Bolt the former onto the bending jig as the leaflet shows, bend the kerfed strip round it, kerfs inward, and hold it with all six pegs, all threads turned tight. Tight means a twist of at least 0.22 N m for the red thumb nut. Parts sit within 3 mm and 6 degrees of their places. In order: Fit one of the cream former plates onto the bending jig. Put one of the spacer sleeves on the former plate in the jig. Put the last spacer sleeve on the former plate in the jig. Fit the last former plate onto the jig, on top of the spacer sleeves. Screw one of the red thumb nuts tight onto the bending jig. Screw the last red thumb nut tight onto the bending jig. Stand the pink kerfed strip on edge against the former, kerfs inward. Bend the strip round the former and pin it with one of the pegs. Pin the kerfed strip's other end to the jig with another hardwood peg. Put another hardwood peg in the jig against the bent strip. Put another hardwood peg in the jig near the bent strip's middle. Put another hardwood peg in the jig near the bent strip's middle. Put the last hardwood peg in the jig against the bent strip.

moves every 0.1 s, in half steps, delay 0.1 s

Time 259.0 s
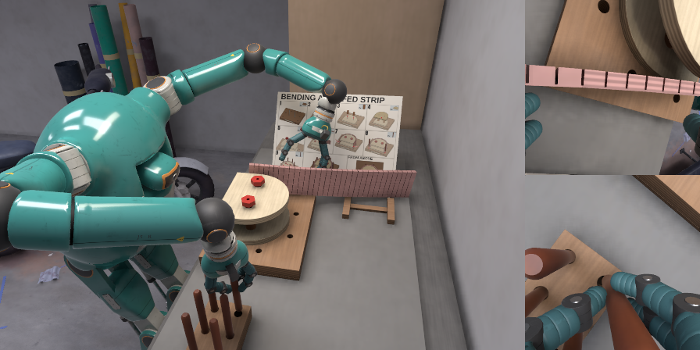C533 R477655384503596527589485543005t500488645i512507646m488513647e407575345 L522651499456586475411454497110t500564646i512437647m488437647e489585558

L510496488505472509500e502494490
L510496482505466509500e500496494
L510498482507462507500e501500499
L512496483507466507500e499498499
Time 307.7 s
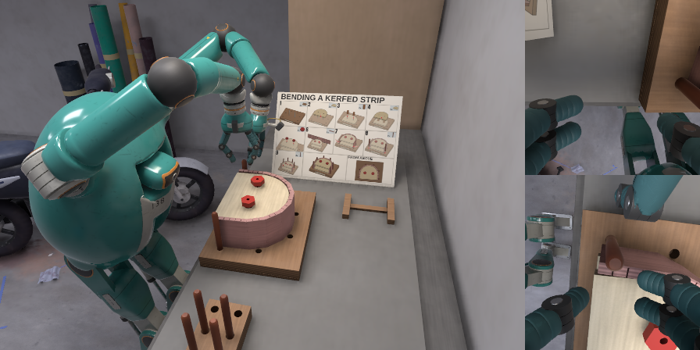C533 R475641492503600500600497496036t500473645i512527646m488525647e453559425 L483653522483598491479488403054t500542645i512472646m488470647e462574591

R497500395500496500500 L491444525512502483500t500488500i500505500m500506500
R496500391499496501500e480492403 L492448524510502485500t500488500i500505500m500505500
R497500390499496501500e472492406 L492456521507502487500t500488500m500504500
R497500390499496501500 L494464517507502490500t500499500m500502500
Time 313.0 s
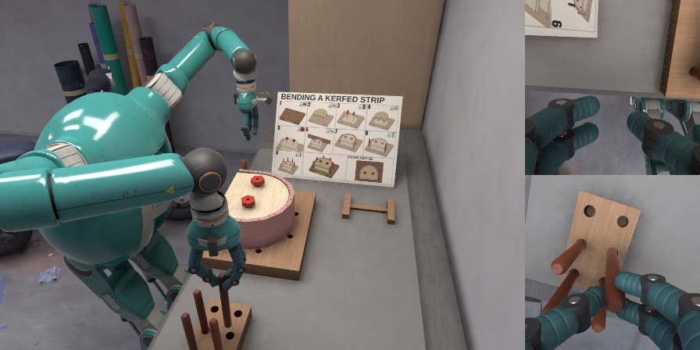C533 R475633372501600499599500510005t500487645i512510646m488509646e403571346 L481638530499600501476501403021t500520646i512482647m488482647e451574598

R518420574500508500500e537462531
R520428583500510500500
R523446594500510500500
R525462603501510501500
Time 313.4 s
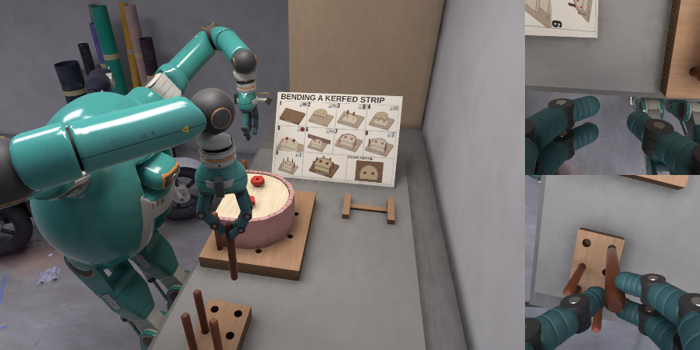C533 R479617389501600499600499504005t500487645i512510646m488509646e410563353 L481638530499600501476501403021t500520646i512482647m488482647e451574598

R527480607501512501500e558466555
R528494608500512500500e558468561
R528498608500512500500e558474564
R527498610501512499500e556480565
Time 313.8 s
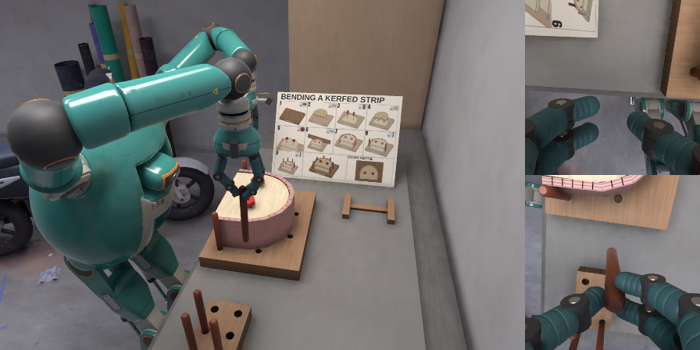C533 R484613413500600499600500495005t500487645i512510646m488509646e423555365 L481638530499600501476501403021t500520646i512482647m488482647e451575598

R527500610501512499500e555482572
R527502610501512499500e554486578
R527500610500512500500e550490582
R528500608500510500500e547494588
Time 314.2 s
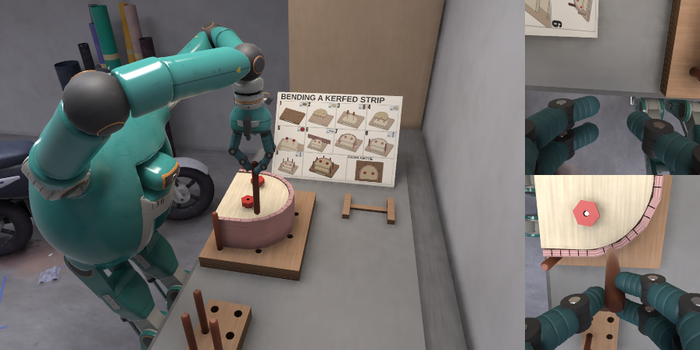C533 R490613438500600500599500486005t500487645i512510646m488509646e436551381 L481638530499600501476501403021t500520646i512482647m488482647e451574598

R528500608501510499500e543498592
R527498610501512499500e538502596
R527500610501512499500e531506597
R527500610501512499500
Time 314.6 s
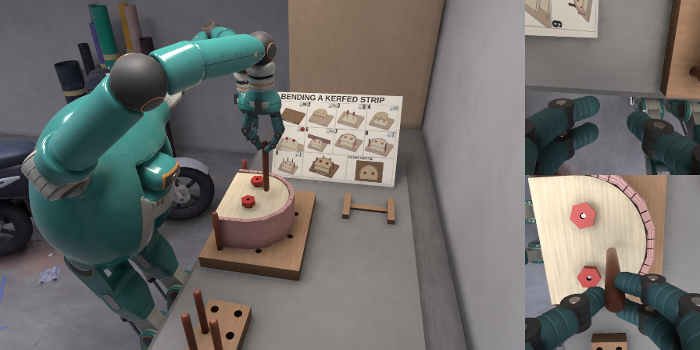C533 R496613462499600500597501477005t500487645i512510646m488509646e446551402 L481638530499600501476501403021t500520646i512482647m488482647e451574598

R528502608501512499500
R527506607500512500500
R523516597499512499500e511536602
R518532580500510497500e507534587
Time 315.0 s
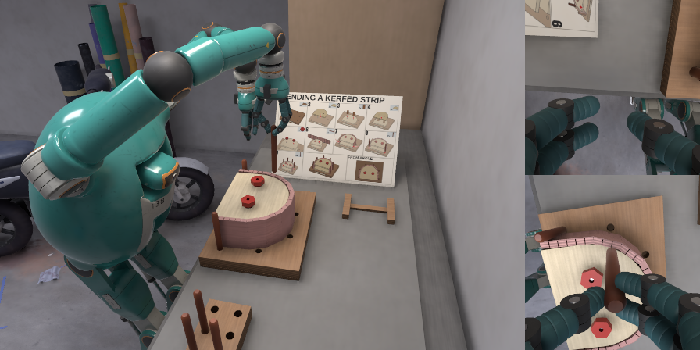C533 R501615486499600500595501468005t500487645i512510646m488508646e452556426 L481638530499600501476501403021t500520646i512482647m488482647e451574598

R511554550501508499500e507532545
R504574521501506499500
R497582497501506499500
R495574486
